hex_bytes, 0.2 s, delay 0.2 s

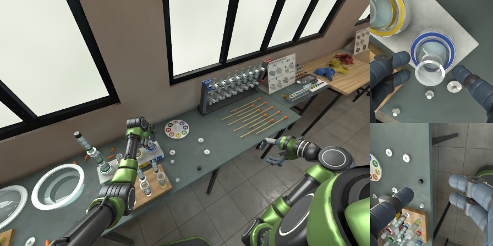R 359 582 351, -24 91 34, 52 41 -75, 41, tips 0 -29 145, 12 28 147, -12 28 147. L -219 789 554, -4 100 -6, 41 7 91, 48, tips 0 33 145, 12 -32 147, -12 -32 146. Base. Camera 1691, 0 74 67, 100 0 0

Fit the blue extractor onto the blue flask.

800800800800800800AD38008008008008008008008008007FC7C66DC7F07FA80F9CF800800800800800800800800800800800800
